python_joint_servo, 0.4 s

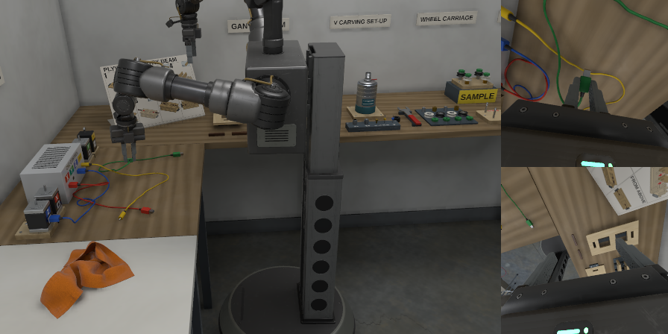R joints -6 134 15 117 -72 41 132, 373 -468 1163, 0 0 -100, 0 -100 0, 110. L joints 102 -5 -111 77 -69 13 105, 556 -15 922, 7 -2 -100, -93 -37 -6, 18. Torso joints 714. Base. Camera 88 1452 1628, 3 -89 -45, -100 -2 -3
right.servo_j([-0.105, 2.340, 0.269, 2.037, -1.258, 0.718, 2.307])
right.gripper.move(0.110)
left.servo_j([1.785, -0.082, -1.938, 1.349, -1.209, 0.221, 1.825])
left.gripper.move(0.018)
torso.move(0.714)
base.move(0.000, 0.000, 0.000)

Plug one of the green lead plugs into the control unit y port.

left.servo_j([1.732, 0.011, -1.868, 1.350, -1.261, -0.020, 2.364])
left.gripper.move(0.000)
